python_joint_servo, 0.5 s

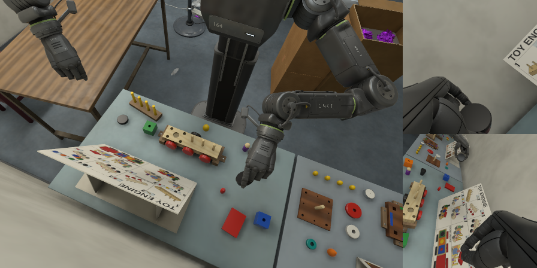R joints 95 74 -84 94 114 -70 -37, 507 -338 346, 0 0 -100, 57 82 0, 0, tips 11 35 104, 16 43 106, 6 37 57, -8 35 51, -18 33 46. L joints 64 52 -68 117 20 -67 63, 596 183 287, 44 3 -90, -90 8 -43, 27, tips 13 -11 104, 12 -64 105, 5 -38 53, -8 -36 47, -18 -35 43. Torso joints 796. Base. Camera 779 96 801, -45 -11 -89, -36 93 6
right.servo_j([1.660, 1.297, -1.471, 1.643, 1.984, -1.223, -0.640])
right.gripper.move(0.000)
right.move_thumb(0.011, 0.035, 0.104)
right.move_index(0.016, 0.043, 0.106)
right.move_middle(0.006, 0.037, 0.057)
right.move_ring(-0.008, 0.035, 0.051)
right.move_little(-0.018, 0.033, 0.046)
left.servo_j([1.112, 0.902, -1.181, 2.037, 0.349, -1.177, 1.106])
left.gripper.move(0.027)
left.move_thumb(0.013, -0.011, 0.104)
left.move_index(0.012, -0.064, 0.105)
left.move_middle(0.005, -0.038, 0.053)
left.move_ring(-0.008, -0.036, 0.047)
left.move_little(-0.018, -0.035, 0.043)
torso.move(0.796)
base.move(0.000, 0.000, 0.000)

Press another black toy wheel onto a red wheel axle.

right.move_thumb(0.012, 0.039, 0.102)
right.move_index(0.016, 0.040, 0.105)
right.move_middle(0.005, 0.037, 0.057)
left.servo_j([1.113, 0.902, -1.181, 2.038, 0.350, -1.180, 1.105])
left.gripper.move(0.012)
left.move_thumb(0.012, -0.020, 0.103)
left.move_index(0.013, -0.056, 0.104)
base.move(0.001, -0.016, -0.020)
